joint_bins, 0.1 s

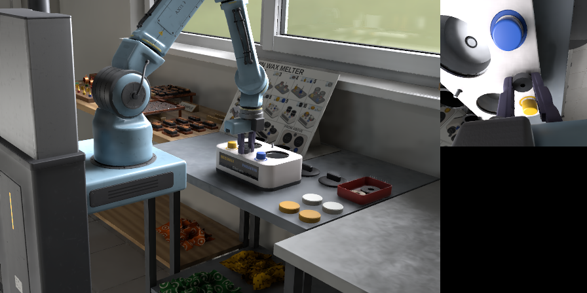R joints 0 35 -16 134 34 17 38, 416 -83 95, 0 0 -100, -100 6 0, 24. Torso joints 510. Base. Camera -598 -1191 556, 61 74 -29, 78 -63 2

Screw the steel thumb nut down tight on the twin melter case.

122 130 118 129 145 133 153 53 128 128 128 128
